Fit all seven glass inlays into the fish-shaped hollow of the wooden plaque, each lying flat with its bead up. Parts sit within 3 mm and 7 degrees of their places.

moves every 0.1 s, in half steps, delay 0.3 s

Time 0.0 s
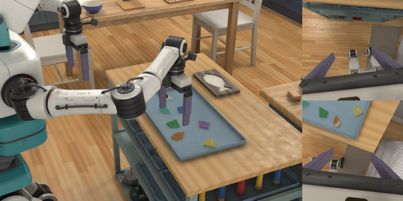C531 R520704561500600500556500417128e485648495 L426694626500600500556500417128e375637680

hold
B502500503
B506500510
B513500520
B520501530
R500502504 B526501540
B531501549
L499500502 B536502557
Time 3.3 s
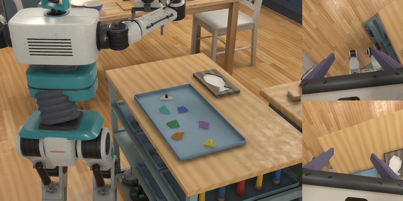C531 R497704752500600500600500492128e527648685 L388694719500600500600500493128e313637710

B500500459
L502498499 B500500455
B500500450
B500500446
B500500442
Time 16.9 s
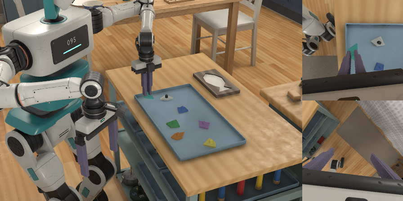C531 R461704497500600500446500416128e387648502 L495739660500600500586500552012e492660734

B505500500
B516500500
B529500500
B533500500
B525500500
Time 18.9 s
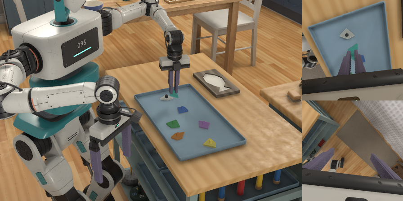C531 R472704490500600500446500416128e398648496 L528739664499600500598501519012e498659732

L604500552502568498500
L604498552500566498500
L604500554500564498500e533496469
L604500554502560498500e540494460
L602500550502554496500
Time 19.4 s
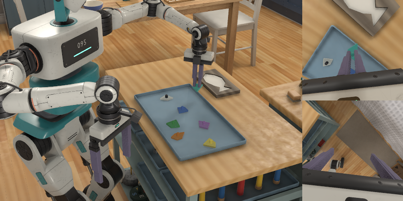C531 R472704490500600500446500416128e398648496 L559739680499600499589501454012e502660728

L592506546502546496500
L579514539502536498500
L555526526502522498500
L532536513502512498500
L514526505
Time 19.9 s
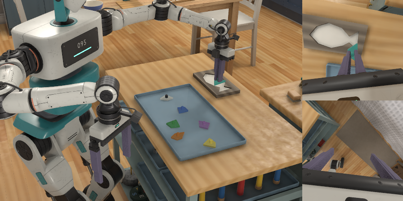C531 R472704490500600500446500416128e398648496 L584740694499600499559500419012e513660714

hold
hold
hold
L500508500
L502514500
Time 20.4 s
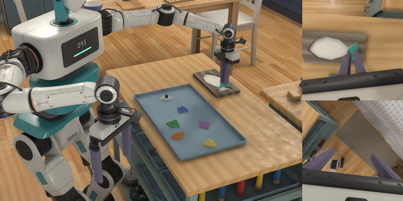C531 R472704490500600500446500416128e398648495 L589745696500600500555500416012e516663709

L502518498
L500518498
L498516500
L500512500
L500510500
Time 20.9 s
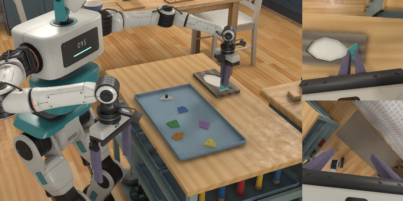C531 R472704490500600500446500416128e398648495 L589749695500600500555500416012e517664708

L500510500
hold
hold
hold
hold
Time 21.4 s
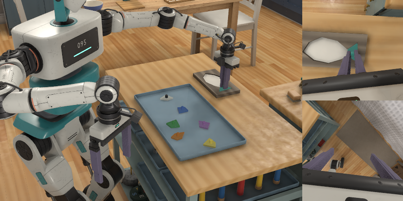C531 R472704490500600500446500416128e398648495 L589752696500600500555500416012e517666707

L500502500500500500512
hold
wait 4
L500486500
L500466500
L491450486
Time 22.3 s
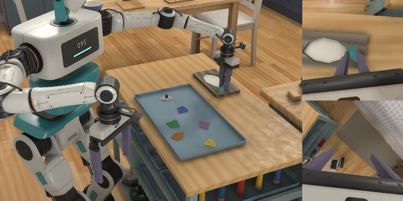C531 R472704490500600500446500416128e398648495 L589752696500600500555500416024e517666707

L474448459
L459460434
L449478420
L443492412
L443498410e498492504
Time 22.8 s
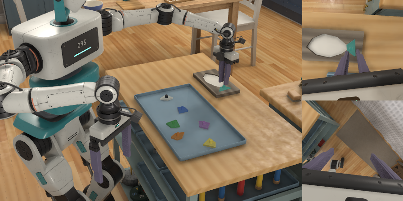C531 R472704490500600500446500416128e398648496 L586743691500600500555500416024e515662711

L443500412e506490494
L443502410
L441502410
L441500410
L443500412
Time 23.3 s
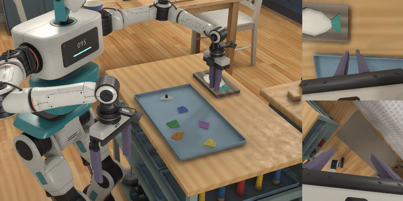C531 R472704490500600500446500416128e398648496 L571740668501600501555500416024e513659714

L443500412
L443500410
L443500410e522496453
L443500412e520494447
L443500412e520496441
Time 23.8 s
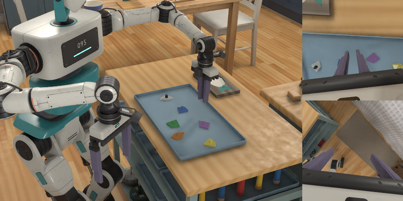C531 R472704490500600500446500416128e398648496 L554740641500600501555500416024e518659704

L443500410
L443500410
L445502414
L449504420
L459512434
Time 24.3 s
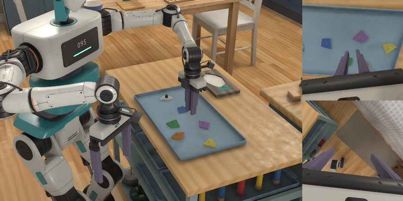C531 R472704490500600500446500416128e398648495 L539740617500600501555501416024e524659687

L472522455
L483522475
L494510490
L500502498
hold
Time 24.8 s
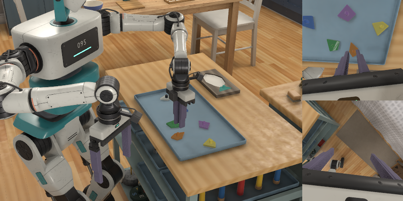C531 R472704490500600500446500416128e398648495 L528742600500600501555501416024e525661673

hold
hold
hold
L500500502
hold
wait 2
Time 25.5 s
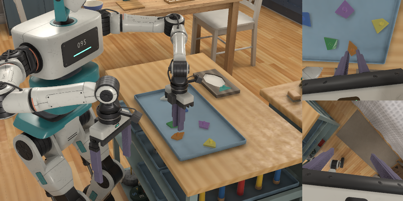C531 R472704490500600500446500416128e398648495 L527744599500600500555500416024e525662672

L500520500
L500540500
L500546502
L500538502e498512496
L500522500e500500496
hold
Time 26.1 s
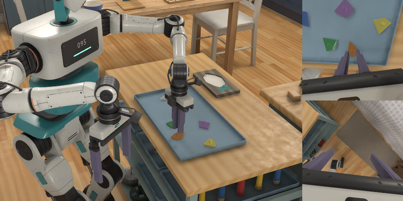C531 R472704490500600500446500416128e398648495 L527749599500600500555501416024e525665672

hold
hold
L500500500500500500476
hold
hold
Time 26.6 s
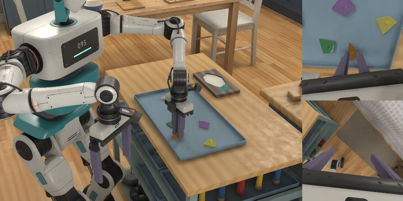C531 R472704490500600500446500416128e398648496 L527753599500600500555500416024e525665671

hold
hold
hold
L500496500
L500478500
L502456504
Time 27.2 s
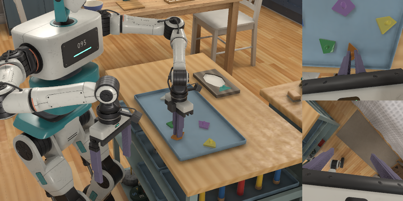C531 R472704490500600500446500416128e398648496 L527753599500600500555500416012e525665671

L513442523
L524440545
L537458567
L547478584
L550494592
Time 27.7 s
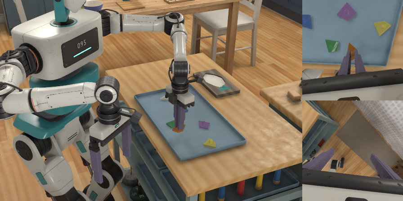C531 R472704490500600500446500416128e398648496 L529744603500600500555500416012e525661674

L550498592
L550500592
L550500592
L550500592
L550500592
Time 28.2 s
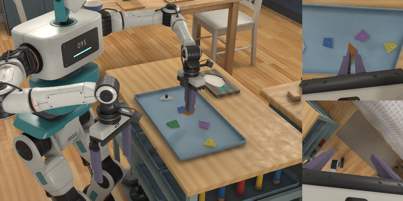C531 R472704490500600500446500416128e398648496 L543739628500600500555500416012e521659699

L550500592500498500500e476496549
L550500592e476496543
L550500592e479498537
L550500592e481500531
L551500590e483500523
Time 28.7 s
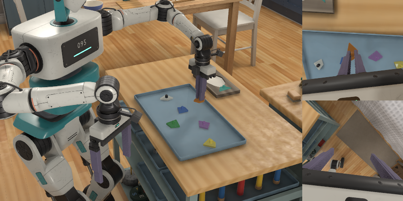C531 R472704490500600500447500416128e398648496 L556739651499600500555500417012e515659711

L551500590502500498500
L550500592
L550500592
L550500592
L549502590
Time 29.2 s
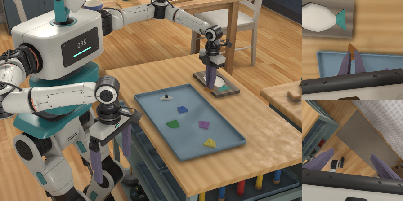C531 R472704490500600500446500416128e398648495 L569739676500600500555500417012e510659719

L545506582
L539514570
L528526547
L515534525
L506524508
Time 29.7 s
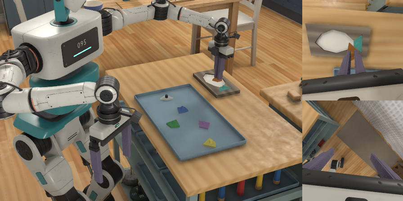C531 R472704490500600500446500416128e398648495 L582740700500600500555500417012e510660718

hold
hold
hold
L500508500
L500516500
L500518500
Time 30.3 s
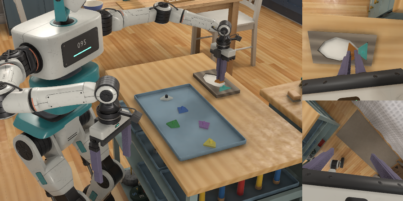C531 R472704490500600500446500416128e398648495 L585746705500600500555500417012e512662715

L500518500
L500516500
L500512500
L500510498
L502510496
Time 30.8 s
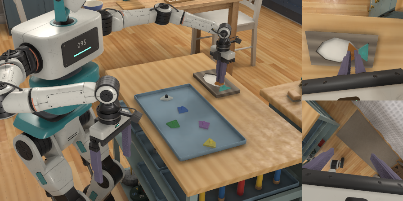C531 R472704490500600500446500416128e398648495 L585749705500600500555500417012e513664714

hold
hold
hold
L500502500500500500512
hold
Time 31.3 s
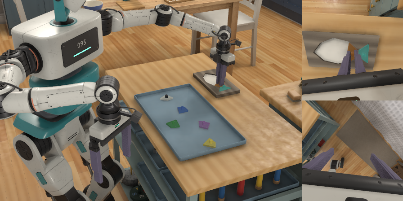C531 R472704490500600500447500416128e398648495 L585752705500600500555500417012e513665713

hold
hold
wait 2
L500486500
L500464498
L497450478
